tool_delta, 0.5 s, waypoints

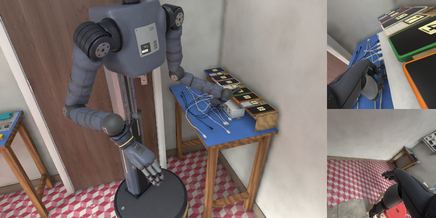R -92 621 546, 0 100 0, 88 0 -48, 96, tips 15 -12 123, 21 106 124, 4 106 125, -13 107 122, -28 104 102. L 331 814 1234, 17 98 13, 41 6 -91, 0, tips 17 -44 105, 19 -53 107, 7 -45 63, -10 -43 56, -22 -42 51. Base. Camera 830, -3 54 84, 100 5 0

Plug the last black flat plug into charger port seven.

R503503500500500500500t500500500i500500500m500500500r500500500l500500500 L495499498499500502502t501513501i499488500m499501508r500502506l501503506 B500500500
